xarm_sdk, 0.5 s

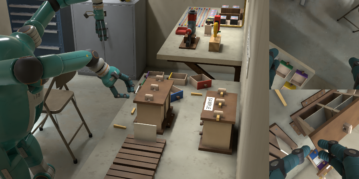R 576 -87 202, 60 25 -76, 38 75 55, 13, tips 0 -16 146, 12 15 147, -12 15 146. L 352 465 284, 0 0 -100, -41 91 0, 126, tips 0 75 145, 12 -74 147, -12 -74 147. Base. Camera 763 -1442 885, -10 89 -44, 99 11 -2
right.set_servo_cartesian([575.9, -87.1, 202.3, 144.3, 20.6, 138.9])
right.set_gripper_position(90)
right.move_thumb(0.0, -15.7, 145.8)
right.move_index(11.5, 14.7, 146.7)
right.move_middle(-11.5, 14.9, 146.4)
left.set_servo_cartesian([351.6, 465.2, 284.2, -179.7, 0.2, -155.8])
left.set_gripper_position(850)
left.move_thumb(0.0, 75.1, 145.5)
left.move_index(11.5, -74.0, 146.6)
left.move_middle(-11.5, -74.0, 146.6)
base.move(0.0, 0.0, 0.0)

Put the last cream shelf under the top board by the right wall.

right.set_servo_cartesian([617.2, -147.5, 166.9, 168.8, 8.6, 161.4])
right.set_gripper_position(92)
right.move_index(11.5, 14.0, 146.8)
right.move_middle(-11.5, 15.4, 146.3)
left.set_servo_cartesian([351.9, 465.3, 284.5, -179.8, 0.2, -155.9])
